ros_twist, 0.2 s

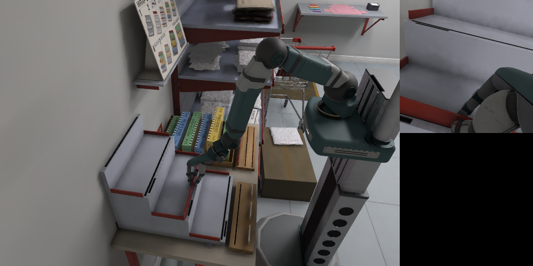R 576 258 996, 10 48 -87, 99 -16 3, 0, tips 15 36 124, 16 55 126, 6 44 68. Base. Camera 406 985 1845, 15 -77 -62, -98 -18 -1

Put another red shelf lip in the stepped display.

twist: {linear: {x: 0.000, y: 0.000, z: 0.000}, angular: {x: 0.00, y: 0.00, z: 0.00}}
gripper: {position: 0.008}
thumb: {thumb_x: 0.005, thumb_y: -0.032, thumb_z: 0.000}
index: {index_x: -0.004, index_y: 0.035, index_z: -0.006}
middle: {middle_x: 0.000, middle_y: 0.000, middle_z: 0.011}
cmd_vel: {linear: {x: 0.000, y: 0.000}, angular: {z: 0.00}}
